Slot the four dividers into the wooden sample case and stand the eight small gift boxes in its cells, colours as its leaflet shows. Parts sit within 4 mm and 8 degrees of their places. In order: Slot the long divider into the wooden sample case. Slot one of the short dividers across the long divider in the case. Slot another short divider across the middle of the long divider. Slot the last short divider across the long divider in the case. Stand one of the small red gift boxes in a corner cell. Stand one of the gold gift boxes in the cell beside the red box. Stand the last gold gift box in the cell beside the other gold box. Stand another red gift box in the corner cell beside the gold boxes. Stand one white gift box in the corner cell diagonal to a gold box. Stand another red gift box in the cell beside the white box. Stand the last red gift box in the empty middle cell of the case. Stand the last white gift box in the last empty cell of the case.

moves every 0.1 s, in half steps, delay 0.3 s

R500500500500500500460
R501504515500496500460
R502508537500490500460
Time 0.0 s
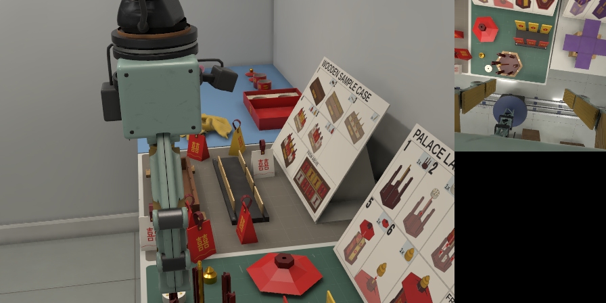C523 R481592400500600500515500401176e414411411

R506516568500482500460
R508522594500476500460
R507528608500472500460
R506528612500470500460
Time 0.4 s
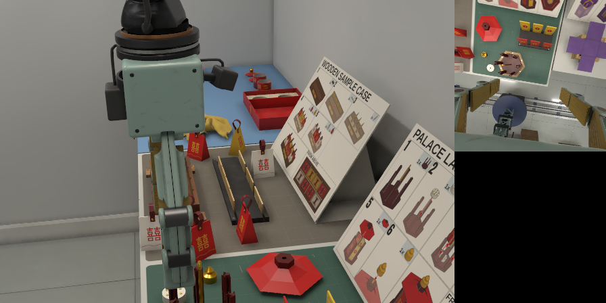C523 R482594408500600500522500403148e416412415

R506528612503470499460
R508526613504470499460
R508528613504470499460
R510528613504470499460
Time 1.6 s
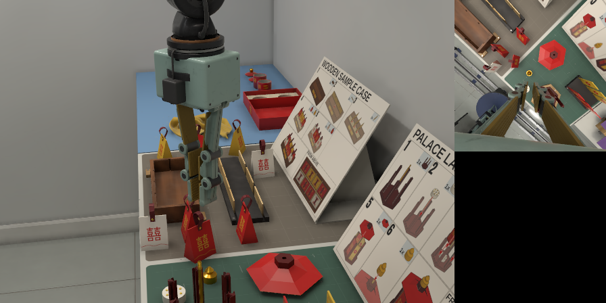C523 R487611478500600498577499436016e428426461

R508528613504470499500
R508526613504470499500
R510528613504470499500
R510528613504470499500
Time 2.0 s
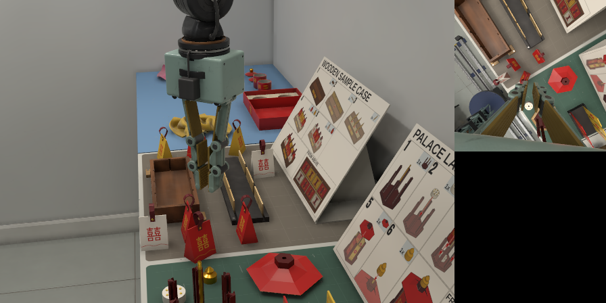C523 R489617502500600498589500454016e430434476

R508528613503470499500
R510528613503470499500
R510528613504470499500
R511530611505470498500
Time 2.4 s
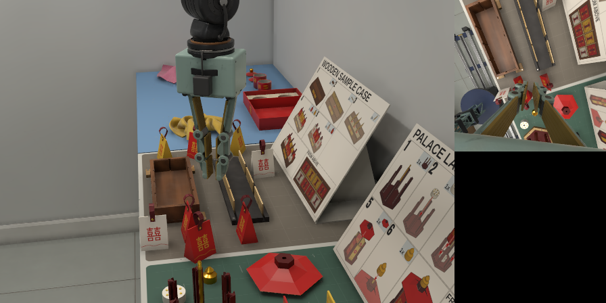C523 R491623525499600498597500475016e431443491

R511528611505470498500
R508528613505470498500
R509534604504472499500
R509540592504474499500
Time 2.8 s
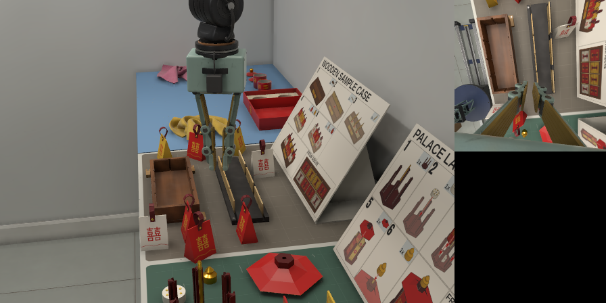C523 R492629549499600498600501497016e431454506

R506542563505480498500
R503542528
R502530505
R503516497
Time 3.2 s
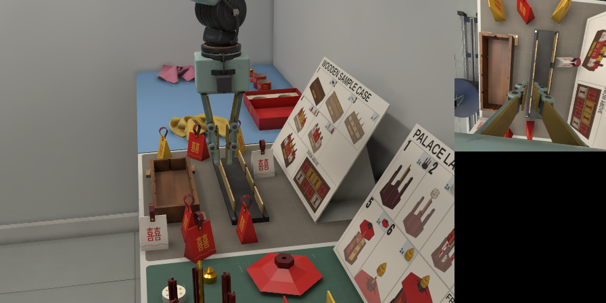C523 R494637568499600498599502515016e431467517

R501502498503500499500
hold
hold
R503508499
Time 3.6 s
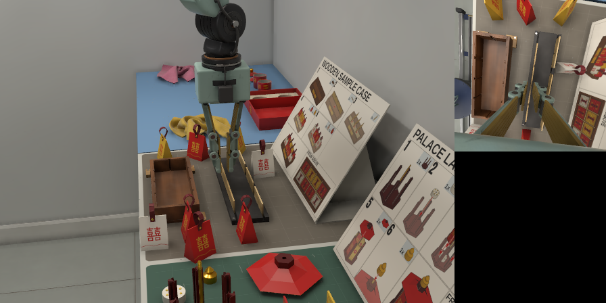C523 R494640568500600500599500516016e432469518

R505518498
R505528498
R503532497
R501532498
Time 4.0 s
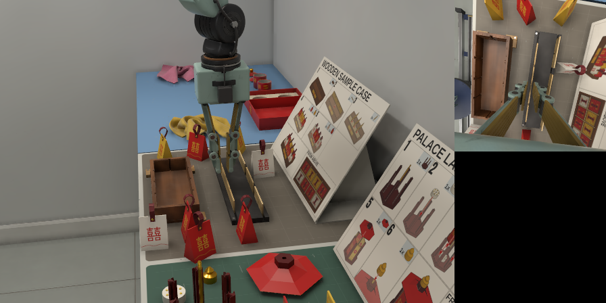C523 R494642568500600500599500516016e433470518

R500526500
R500514500
hold
hold
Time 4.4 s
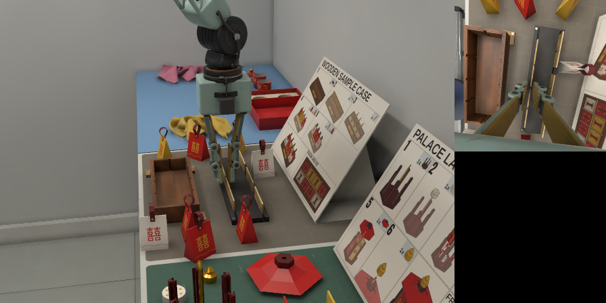C523 R495649568500600500599500516016e435475519

R500500500500500500484
hold
hold
hold
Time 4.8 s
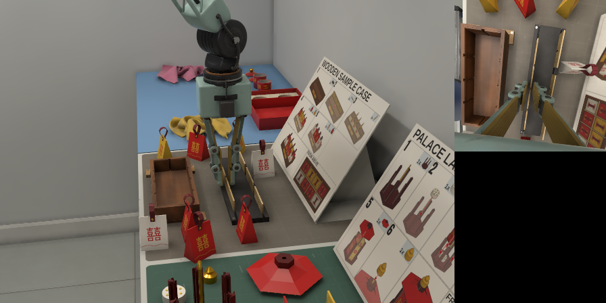C523 R495649568500600500599500516015e435475519

hold
hold
R500480500
R496460499
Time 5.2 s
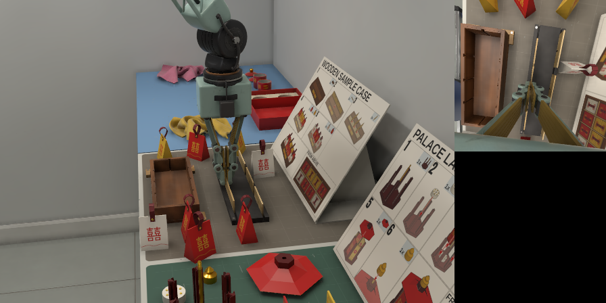C523 R495649568500600500599500516002e435475519

R476436496
R454430493
R428440488
R412460487
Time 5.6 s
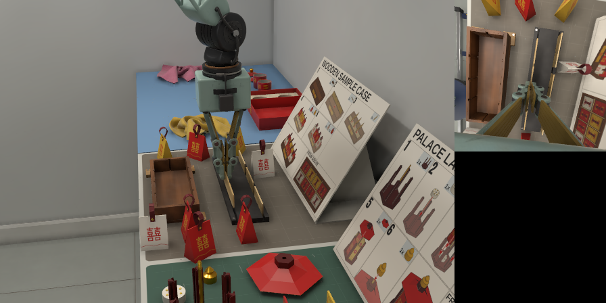C523 R493642567500600501599500516002e432469518

R404482484
R404490484
R418504487
R438518489
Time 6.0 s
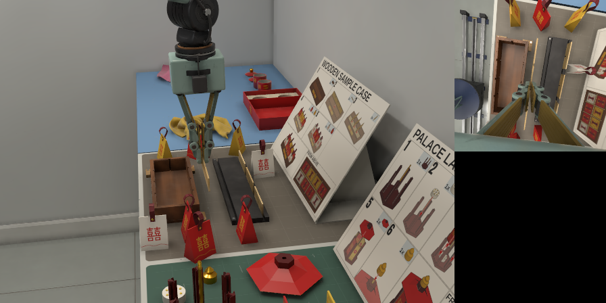C523 R476633565502600501599498516002e421454517

R468530495
R490532499
R500522500
hold
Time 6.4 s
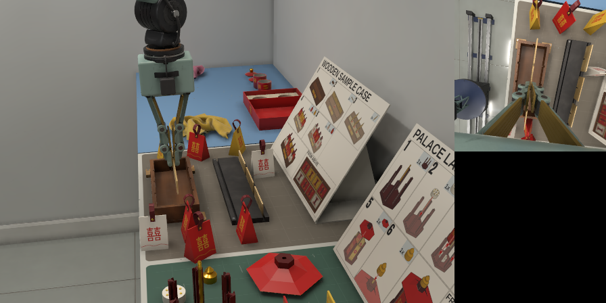C523 R462635563501600500599499516002e417451519

hold
hold
R502502501
R503506499
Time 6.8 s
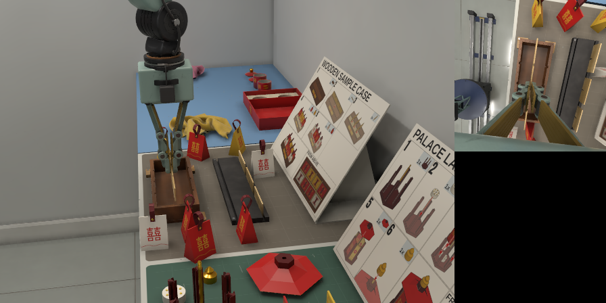C523 R462638563500600500599500516002e418453520

R503514499500502500500
R500520500
R500526500
R500530500
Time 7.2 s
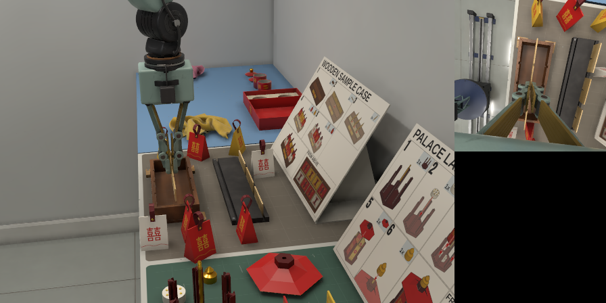C523 R463639562500600500599500516002e418454520

R502532501
R500528500
R500522500
R500514500
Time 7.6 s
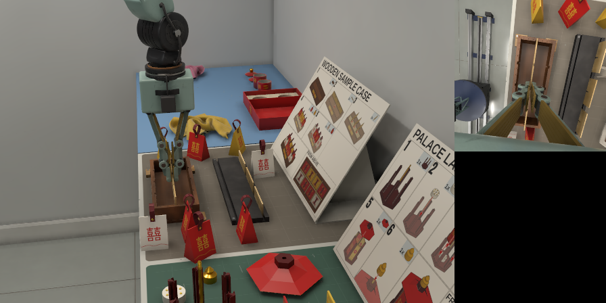C523 R463645563500600500599500515002e420458522

hold
R500504500
hold
hold
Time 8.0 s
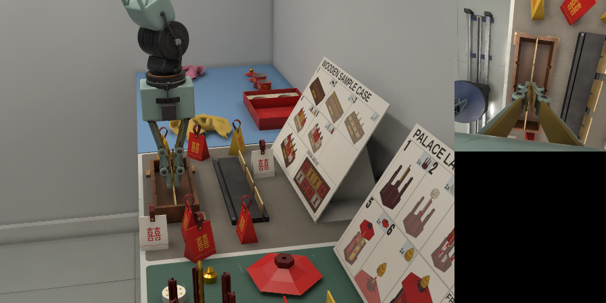C523 R463648562500600500599500515002e421460523

R500504500500500500510
hold
hold
hold
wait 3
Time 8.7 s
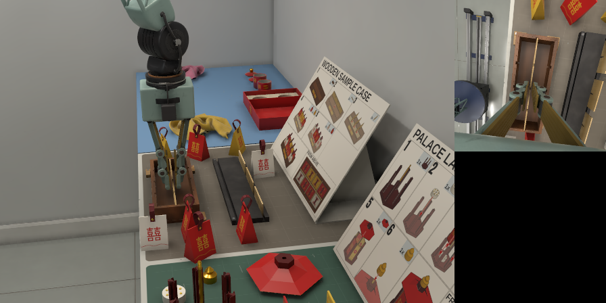C523 R463649562500600500599500515016e422461523

hold
R500496500
R500480500
R503462503
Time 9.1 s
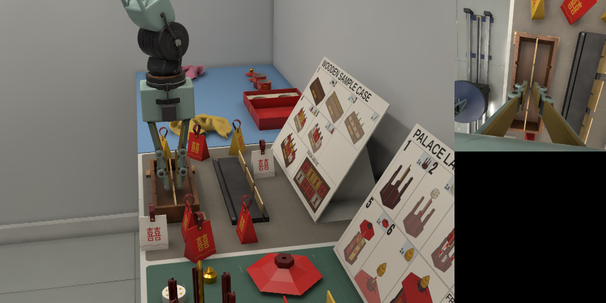C523 R463649562500600500599500515016e421461523

R519450519
R536454536
R557468555
R570480566
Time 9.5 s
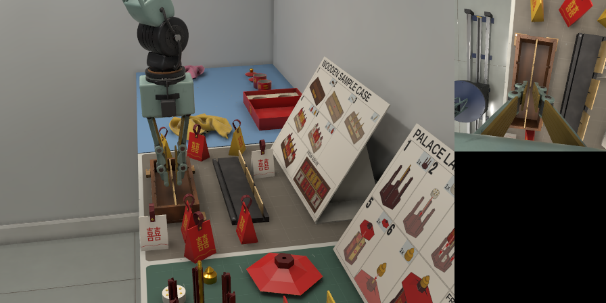C523 R463643563500600500599500515016e420457521

R576490575
R578492575
R576490575
R578492575
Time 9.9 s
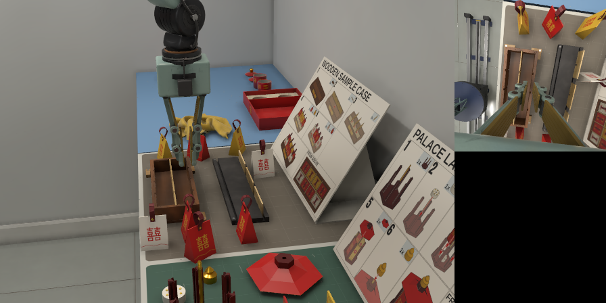C523 R476637575499600499599501515016e422463524

R578492575
R577496573
R565508562
R549520548
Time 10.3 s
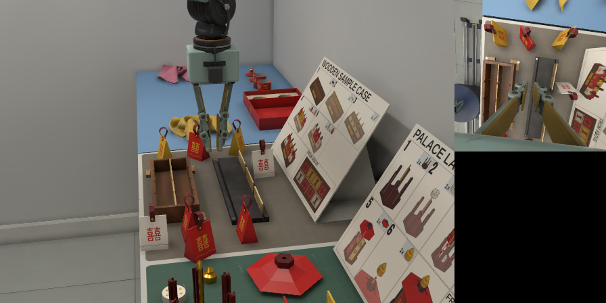C523 R491634590498600499599502515016e427477529

R528532529
R511534512
R501524503
R500508500
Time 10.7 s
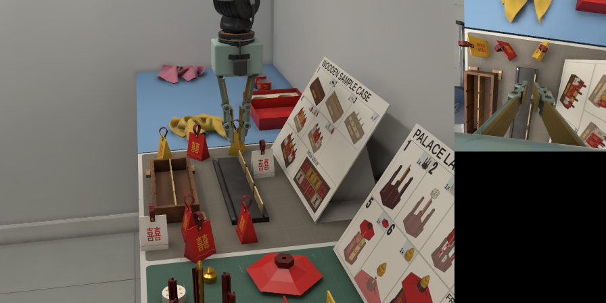C523 R504636602498600498599502515016e432493533

hold
hold
R501514498
R501526498500498500500
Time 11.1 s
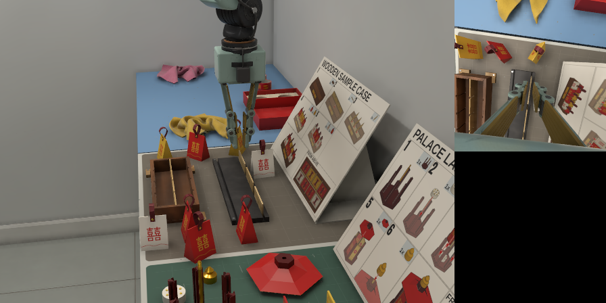C523 R504640603500600500599500515016e432493533

R500538500
R500536500
R500530500
R500522500
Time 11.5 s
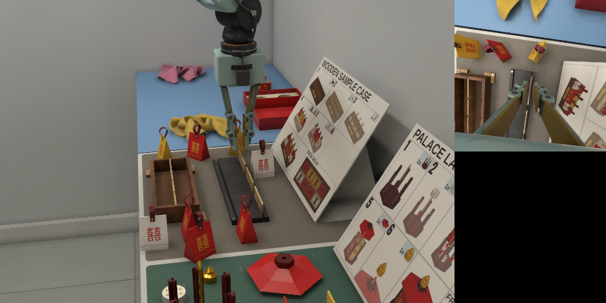C523 R504643602500600500599501516016e432497534

R500514500
R500506500
hold
R500498500500500500484
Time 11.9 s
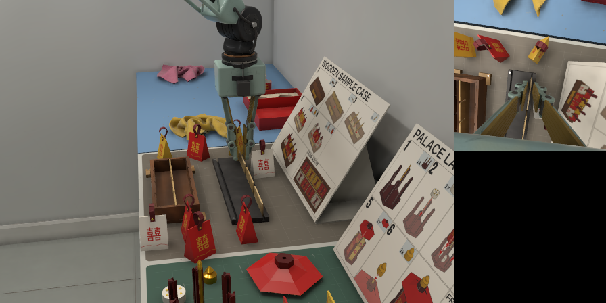C523 R504649602500600500599501516016e433500534

hold
hold
hold
hold
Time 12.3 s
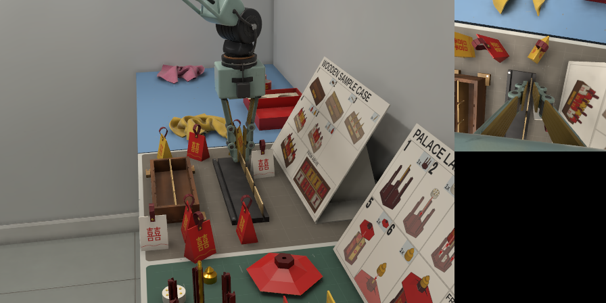C523 R504649602500600500599500516016e433500534

hold
hold
hold
R498484499500504500500
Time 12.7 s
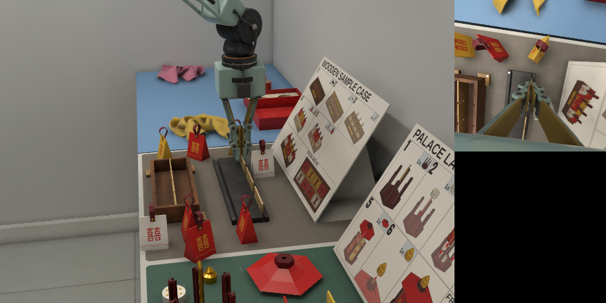C523 R504649602500600500599500516002e433500534

R498468499500510500500
R493456496500522500500
R487456494500534500500
R480462489500538500500
R475466485499538502500
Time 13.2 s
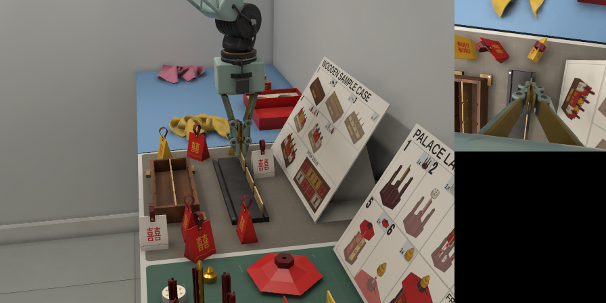C523 R504644602500600500600500508002e432495533

R470474481499536502500
R467478480497536501500
R463484477497538501500
R465486480497538501500
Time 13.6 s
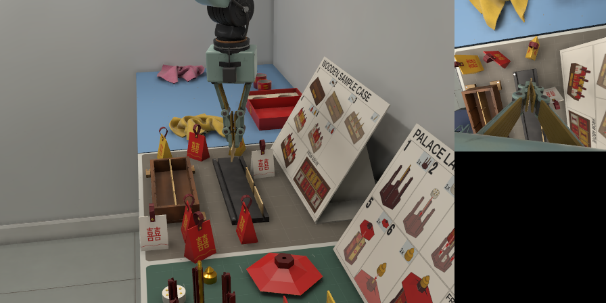C523 R499637599501600501598500481002e429484531

R463488477499538504500
R463490479499536504500
R462496476499536504500
R461494478499538502500
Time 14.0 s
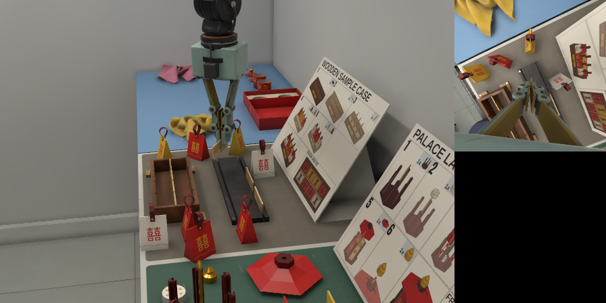C523 R492634595501600501589499454002e425475530

R462494476497538501500
R463496477497536501500
R463496477499536502500
R462498476499538502500
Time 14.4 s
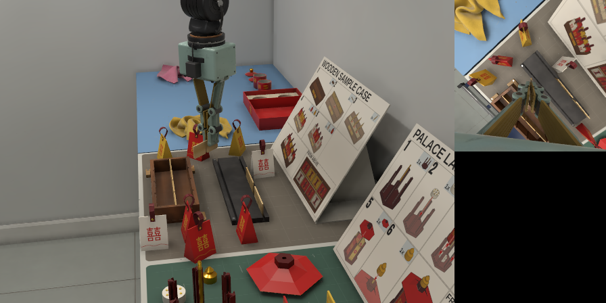C523 R483633590501600501573500432002e422468528

R462496476499538502500
R463496479499538502500
R463498479499536502500
R463502477497536503500
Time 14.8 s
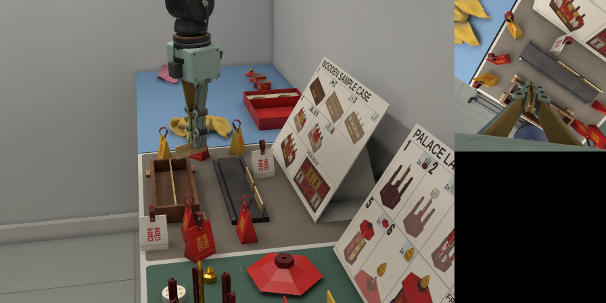C523 R475632585501600501551500414002e418461527

R465510478497536501500
R470520481499536502500
R480526489499524502500
R492530497
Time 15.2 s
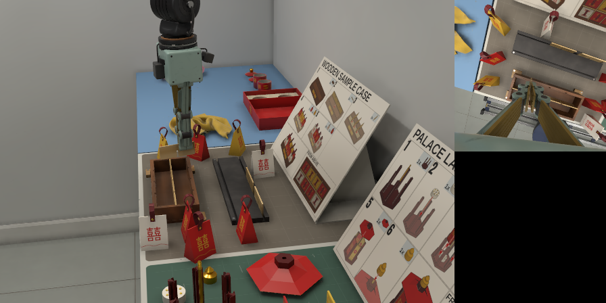C523 R468633580501600500526500404002e415457526

R499522502
R500508500500500500500
hold
hold
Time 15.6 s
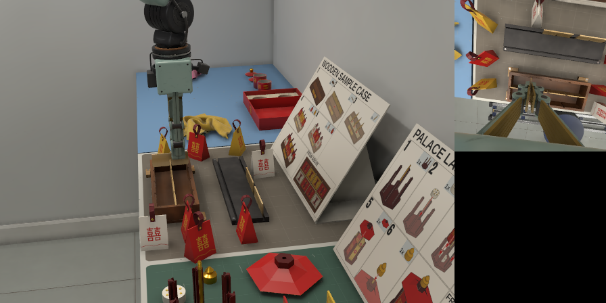C523 R465638579500600500516500401002e416460527

R502502501
R502506501500502500500
R502512501
R500520500
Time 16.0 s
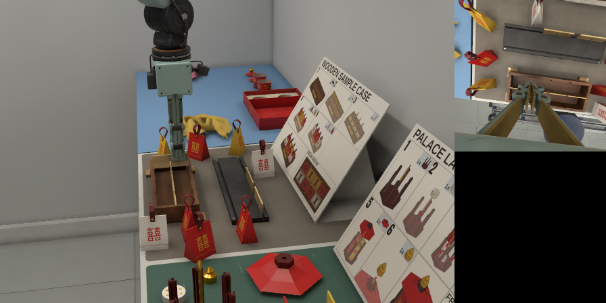C523 R465638579500600500516500401002e416459527

R500526500
R500532500
R500532500
R500528500
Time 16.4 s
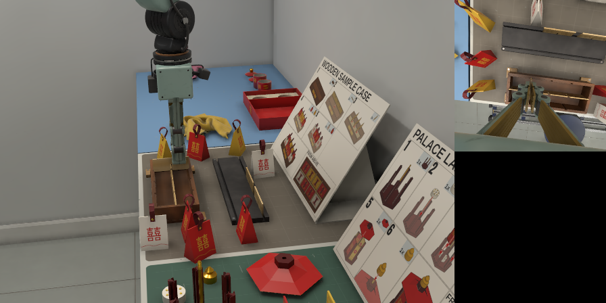C523 R466642579500600500515500401002e417462528

R500518500
R500512500
R500508500
hold
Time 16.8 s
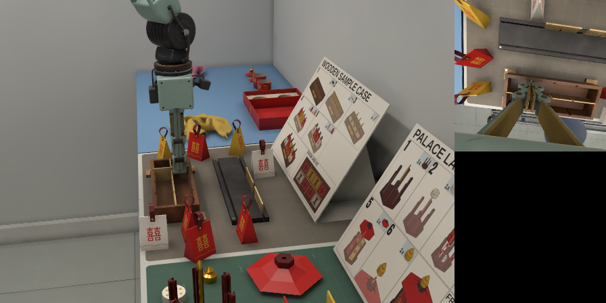C523 R466648579500600500515500401002e419466530

hold
hold
hold
R500502500500500500510
hold
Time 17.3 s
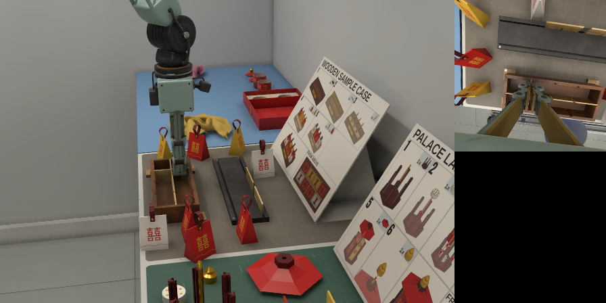C523 R466648579500600500515500401002e419467530

hold
hold
hold
hold
R500482500
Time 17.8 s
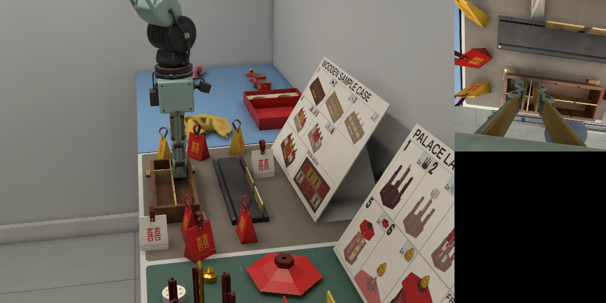C523 R466649579500600500515500401016e419467530

R500464500500496500500
R506456500500484500500
R515464499500472500500
R527474496500464500500
R533480496500462500500
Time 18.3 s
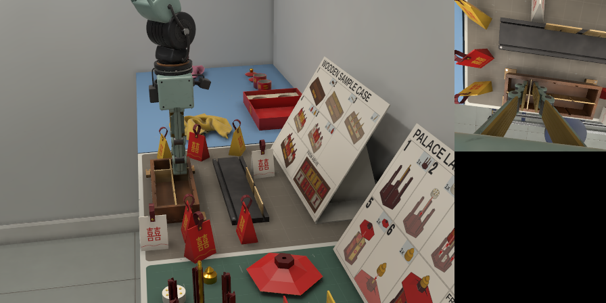C523 R466644579500600501517501402016e418463528

R539486496500462500500
R541490497498462499500
R541492497498460499500
R539494498500460500500
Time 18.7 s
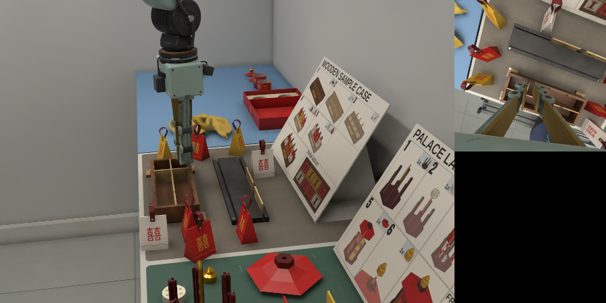C523 R471638578500600501542501409016e420462526

R539496496500462500500
R541494497501462498500
R541494497501462498500
R539494496501462498500
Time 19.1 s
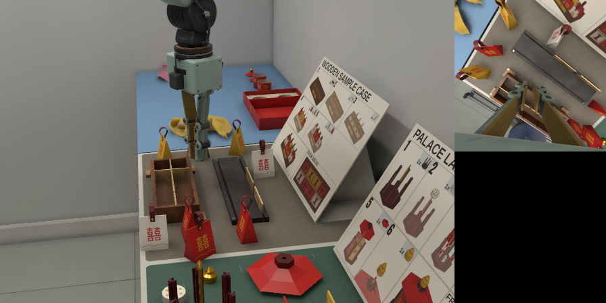C523 R480637578499600500566500425016e424464524

R541494497501462498500
R539496496500462500500
R539496496500462500500
R539496496501462498500
